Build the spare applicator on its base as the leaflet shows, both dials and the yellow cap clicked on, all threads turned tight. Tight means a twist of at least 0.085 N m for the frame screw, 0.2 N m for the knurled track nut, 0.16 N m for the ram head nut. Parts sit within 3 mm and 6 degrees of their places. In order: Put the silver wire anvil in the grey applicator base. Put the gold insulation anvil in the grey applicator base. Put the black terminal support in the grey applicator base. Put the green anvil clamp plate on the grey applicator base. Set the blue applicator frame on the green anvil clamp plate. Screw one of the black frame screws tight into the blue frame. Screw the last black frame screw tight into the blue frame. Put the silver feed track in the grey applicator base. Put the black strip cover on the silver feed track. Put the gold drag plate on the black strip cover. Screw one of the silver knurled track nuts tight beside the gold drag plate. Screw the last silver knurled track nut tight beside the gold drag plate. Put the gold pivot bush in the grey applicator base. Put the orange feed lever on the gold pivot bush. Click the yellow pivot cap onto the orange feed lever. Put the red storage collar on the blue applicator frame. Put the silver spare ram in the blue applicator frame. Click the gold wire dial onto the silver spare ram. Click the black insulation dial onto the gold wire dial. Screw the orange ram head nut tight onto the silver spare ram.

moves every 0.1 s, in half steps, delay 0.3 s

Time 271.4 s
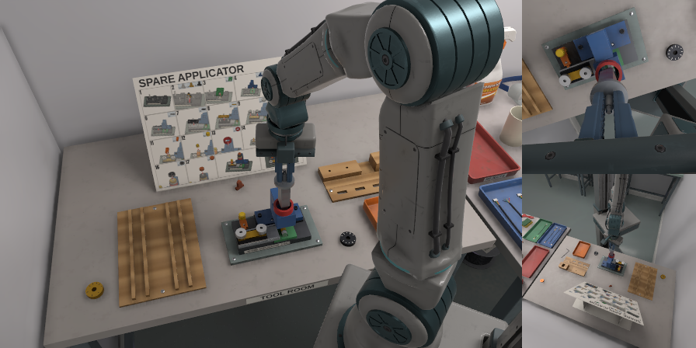C546 R506669402500600500600500498009e536556339

hold
R500500500
R502502499
R502506499
R500508500
R500514500
R500518500
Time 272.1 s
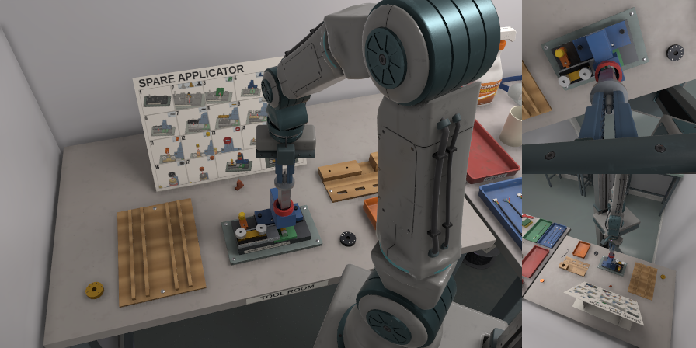C546 R506670402500600500600500498009e535556340

R502516499
R500510500
R500508500
R500508500
R500506500
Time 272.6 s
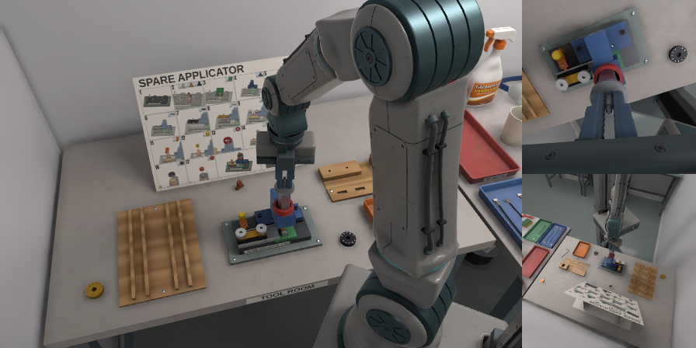C546 R506674402500600500600500498009e533557342

hold
hold
hold
R500514500
R500530500
R500540500
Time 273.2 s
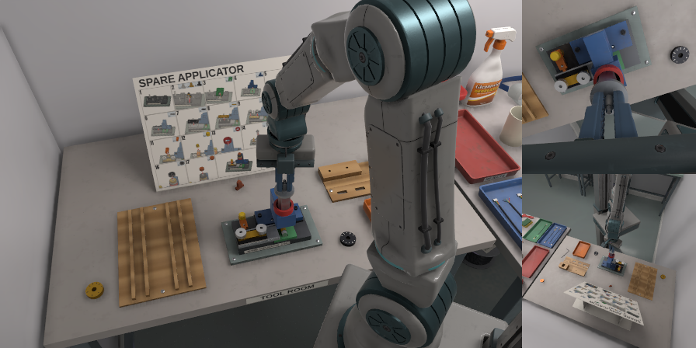C546 R506676402500600500600500498009e532557343

R502538499
R502532499
R500524500
R500512500
hold
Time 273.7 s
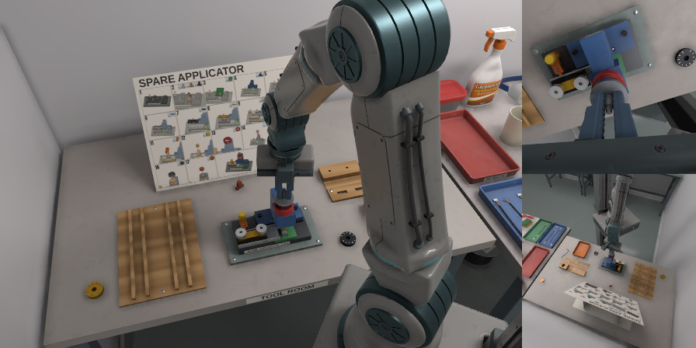C546 R506684402500600500600500498009e526560348

hold
R500500500500498500510
R500500500500500500508
R500500500500500500500
hold
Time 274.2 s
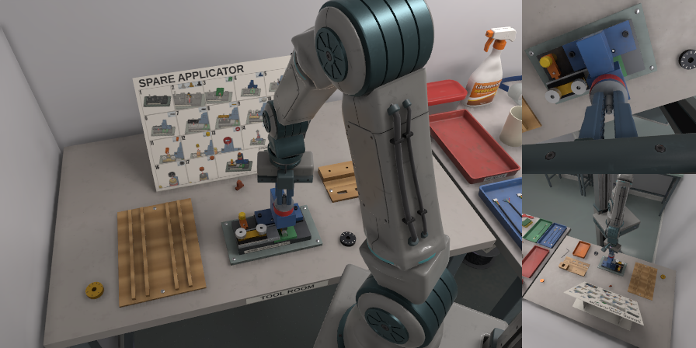C546 R506687402500600500600500498015e525560349

R500488500
R502468499
R493450495
R477442492500500500503
R450458485500500500506
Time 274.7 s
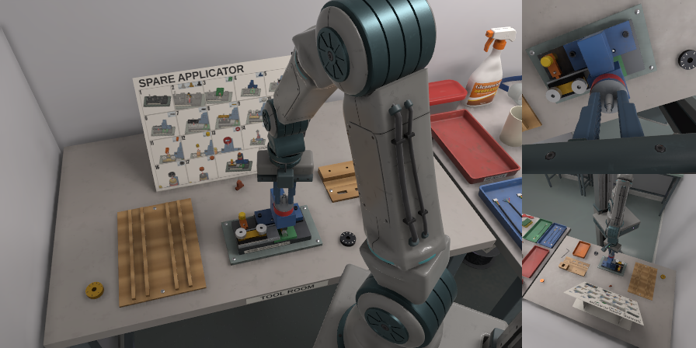C546 R506684402500600500600500498017e527559347

R422488475
R403516470500500500504
R394534468
R396540467500500500503
R399542468e424528504
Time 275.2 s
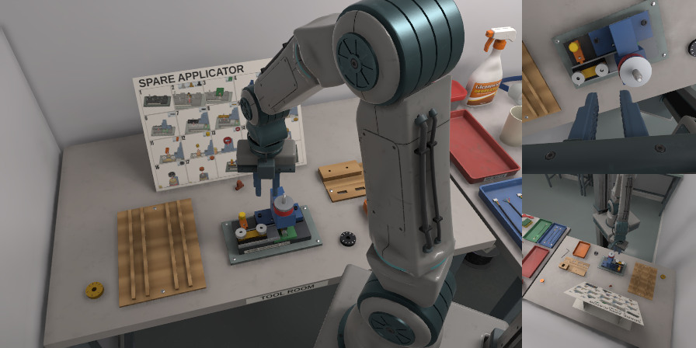C546 R491677397500600500600500498027e526558343

R399540468500500500504
R399540468
R399540468499500503503
R399540468
R397540469501498502504
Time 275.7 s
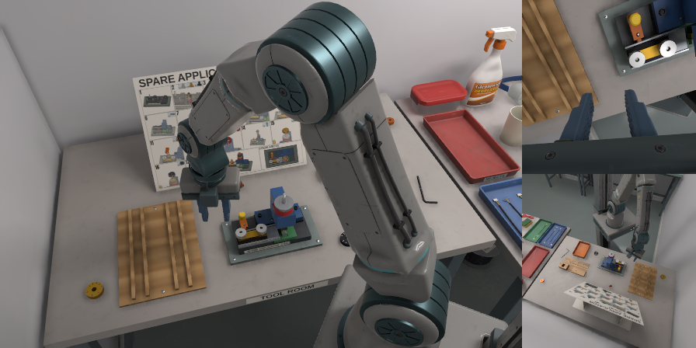C546 R464688389500600500600500498034e506566344

R399540468500498500500
R399540468500500500504
R399540468
R399542468501500502503
R399542468
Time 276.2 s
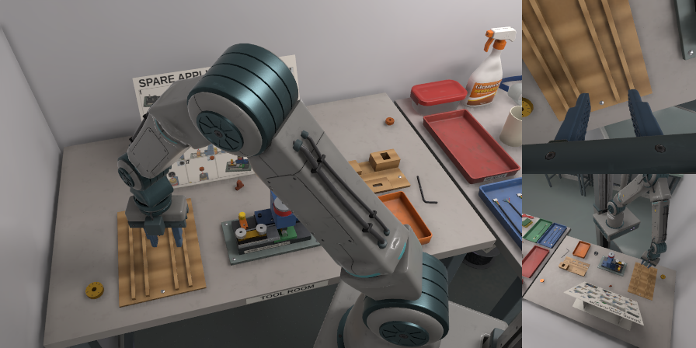C546 R438699380500600500600500499045e488577343

R400540469498500501504
R400540469
R410540471
R426538475
R453528485
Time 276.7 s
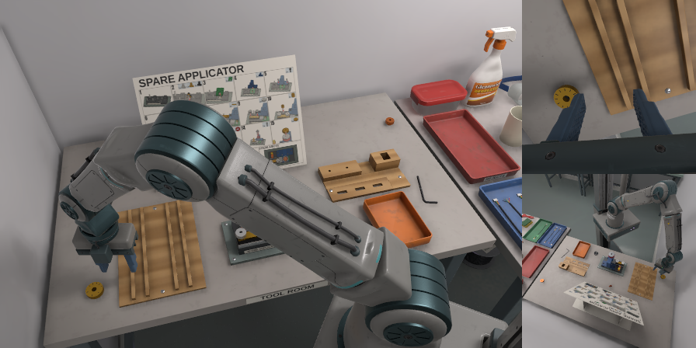C546 R412709372500600499600500498052e471594340

R479514496
R496502500501500502503
hold
hold
hold
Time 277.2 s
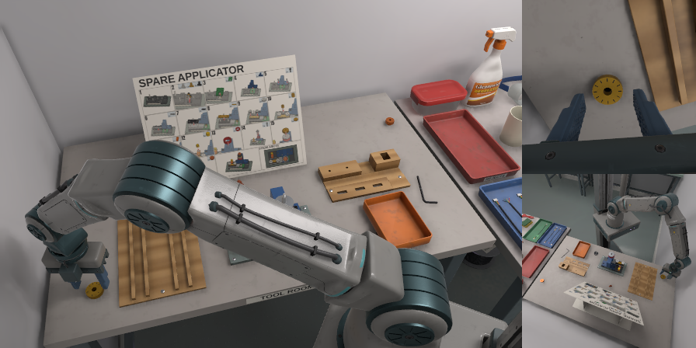C546 R401715368500600499600500498056e465604339

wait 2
R498518501
R498536501500498500500
R498536501
R500522500
R500510500
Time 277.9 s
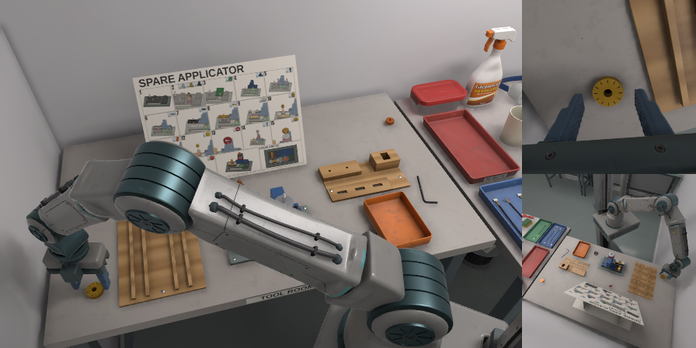C546 R401719368500600500600500499055e464606339

hold
hold
R500498500500500500460
R500498500500500500460
R500500500500500500460
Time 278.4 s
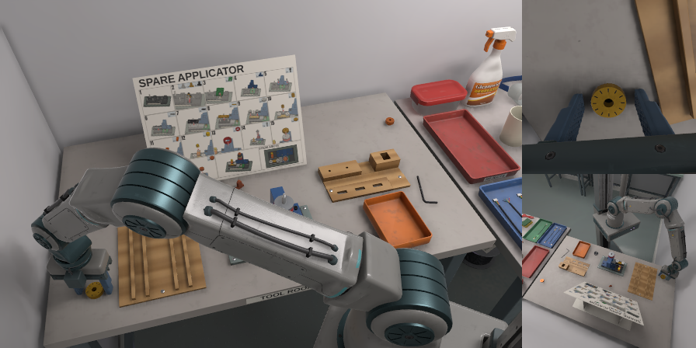C546 R400722368500600500600500499055e463608340

R500500500500500500490
R500500500500500500490
R500500500500500500490
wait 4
R500478500
R505456502
R531442510
R564446519
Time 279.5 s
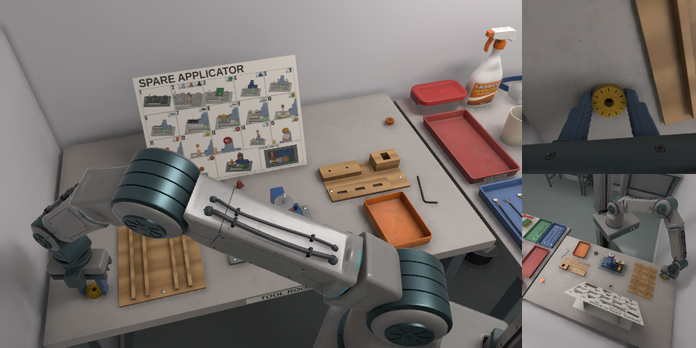C546 R400721368500600499600500499037e463607340

R585450528
R596454531
R601458532
R601460532
R601460532
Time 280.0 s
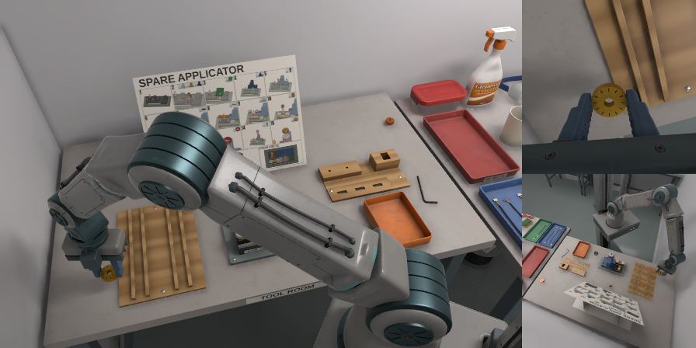C546 R416707373499600500600501499037e474590341

R600460531
R600458531
R601458532500502500500
R601460532
R601460532
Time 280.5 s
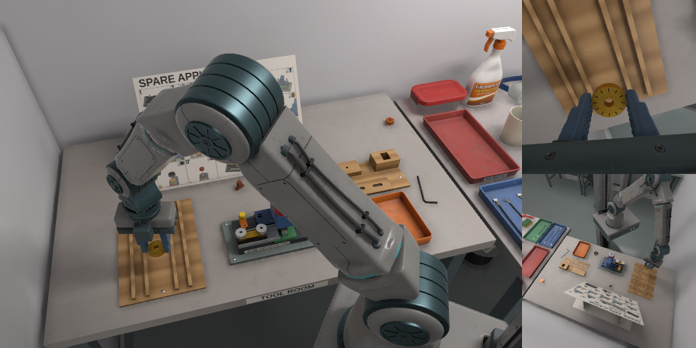C546 R442697382499600500600501499037e491575344

R598460532
R598458532
R600458531
R601460532
R601460532
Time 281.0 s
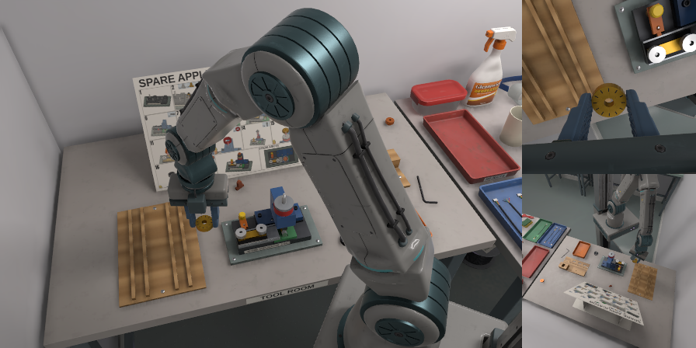C546 R468686390499600500600501499037e510564345

R599460533
R598466532
R595478529
R573494523
R547508515
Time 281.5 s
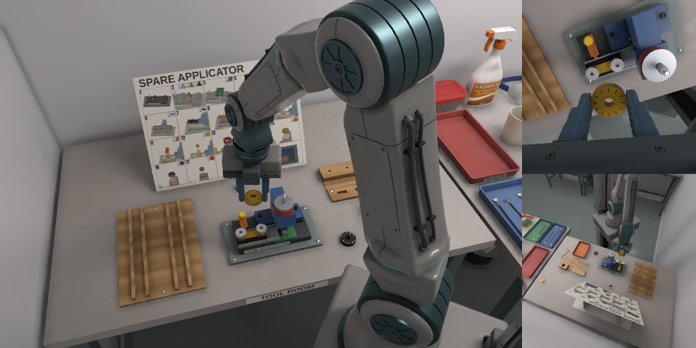C546 R495676399499600500600501499037e528558342

R521516509501502497500
R506516503
R500510500
hold
hold
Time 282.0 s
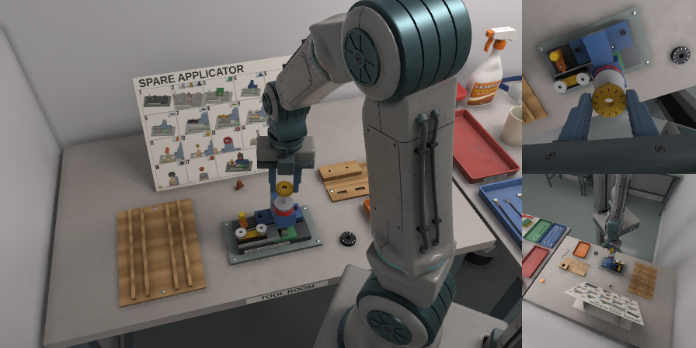C546 R506678402500600500600500498037e530558343

hold
R498502501
R498506501
R500508500499500503500
R500508500
R502510499
R500516500
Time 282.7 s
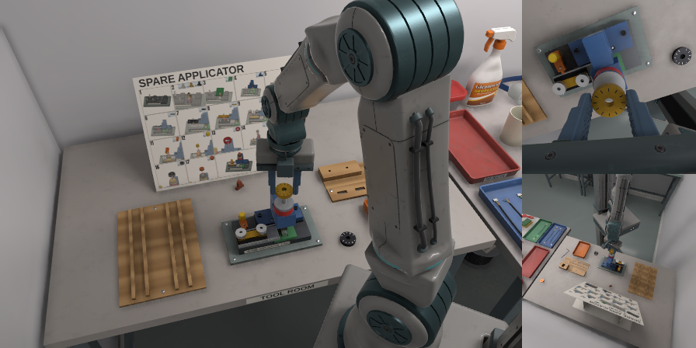C546 R506679403500600500600500498037e529558344

R500522500
R500526500
R500524500
R500520500
hold
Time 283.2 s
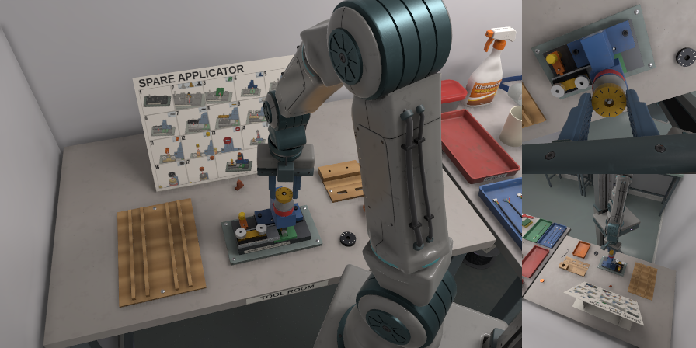C546 R506683402499600500600501498037e526559347

hold
hold
hold
R500502500500500500510
R500502500500500500508
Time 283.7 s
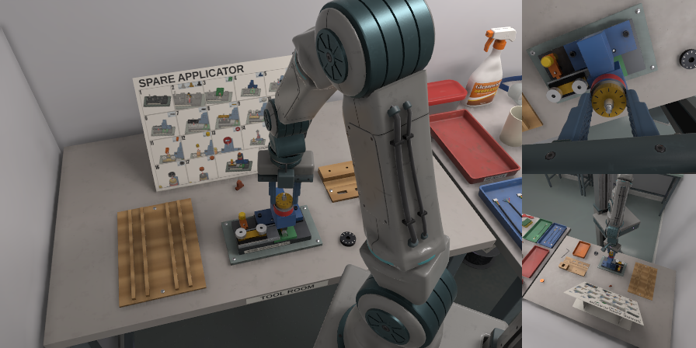C546 R506686402499600500600501498037e525560349

hold
hold
R500494500
R500482500
R500478500
hold
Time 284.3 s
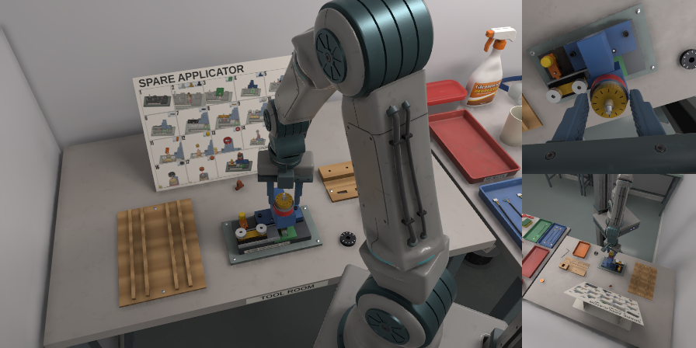C546 R506687402499600500600501498045e525560349

hold
R498500501
R500500500500500500470
hold
R500500500
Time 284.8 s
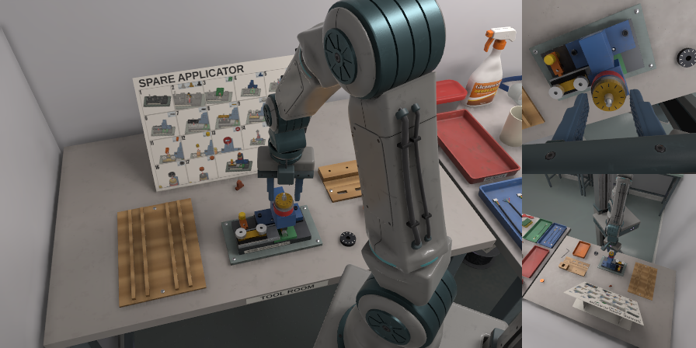C546 R506684402499600500600501498045e527559347

hold
R500506500
R500516500
R500524500
R500530500
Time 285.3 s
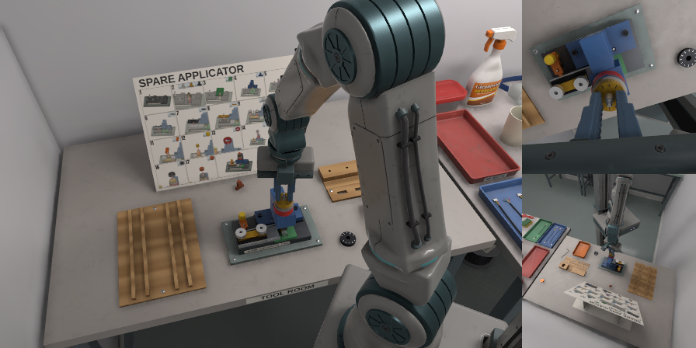C546 R506684402499600500600501498015e526559347

R500532500
R500534500
hold
hold
R500524500
R500514500
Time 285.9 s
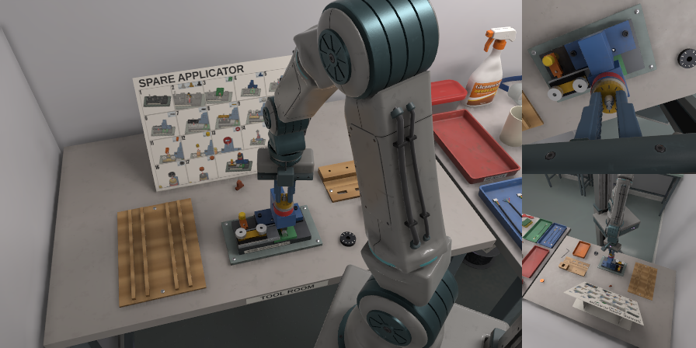C546 R506685402499600500600501498015e525560348

R500504500
R500496500500498500530
R500494500
hold
hold
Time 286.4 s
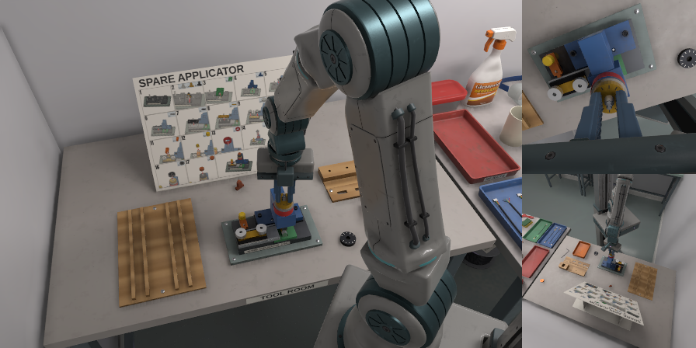C546 R506685402500600500600500498030e526560347

hold
R500508500
R500514500
R500514500
R500508500
hold
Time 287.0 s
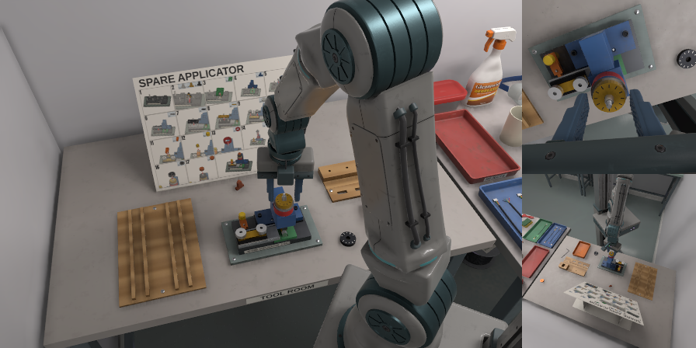C546 R506685402499600500600501498045e525560348

hold
R498500501500500500460
R500500500500500500460
R500500500500500500490
R500500500500500500490
